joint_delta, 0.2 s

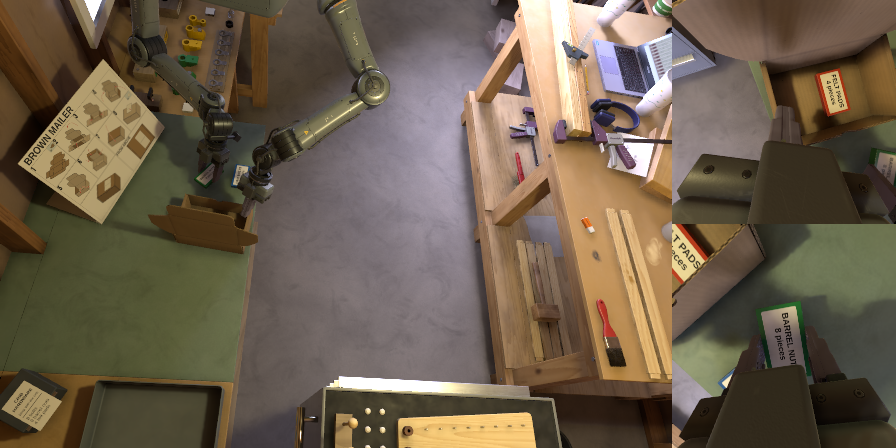R joints 19 8 -65 87 30 -88 59, 433 -8 910, 33 -16 -93, -43 -90 0, 51. L joints 56 42 -81 92 -39 -33 94, 581 162 986, 50 -20 -84, -37 -93 0, 0. Torso joints 603. Base. Camera 1180 365 2238, -45 6 -89, -17 97 15

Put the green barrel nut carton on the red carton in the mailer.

R522505515554480452460490 L500500500500500500500501
